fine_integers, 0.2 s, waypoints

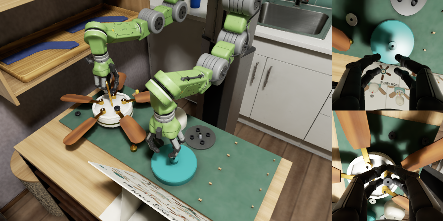R 536 -72 127, 0 0 -100, -88 -48 0, 0, tips 19 -9 146, 18 4 146, -18 19 147, -18 -18 146. L 534 348 139, 0 0 -100, -50 87 0, 31, tips 19 23 146, 18 -24 147, -18 -23 146, -18 24 147. Base. Camera 812 760 786, -41 -59 -69, -81 59 -3
53579,-7248,12727,-26961,16075,-39,0,1867,-863,14557,1842,436,14590,-1842,1859,14666,-1842,-1790,14646,53428,34850,13888,-8128,30325,27,3093,1878,2339,14621,1842,-2354,14697,-1842,-2311,14602,-1842,2384,14697,0,0,0

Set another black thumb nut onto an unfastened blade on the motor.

53789,-7283,12058,-26938,16116,-42,12,1868,-590,14490,1842,16,14465,-1842,1316,14530,-1842,-1255,14542,53459,34857,13871,-8128,30324,42,3118,1874,2341,14624,1842,-2344,14702,-1842,-2342,14610,-1842,2358,14625,-20,13,2
